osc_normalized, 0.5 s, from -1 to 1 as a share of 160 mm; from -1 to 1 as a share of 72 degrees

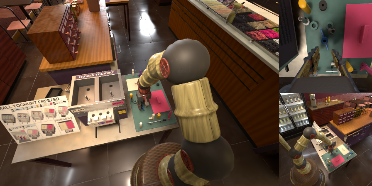R 484 54 79, 0 0 -100, 5 -100 0, 42. Base. Camera 47 177 888, 57 -12 -81, -21 -98 0

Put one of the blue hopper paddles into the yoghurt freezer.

[0.178, 0.014, -0.074, -0.001, 0.001, 0.008, 0.37, 0.000, 0.000, 0.000]
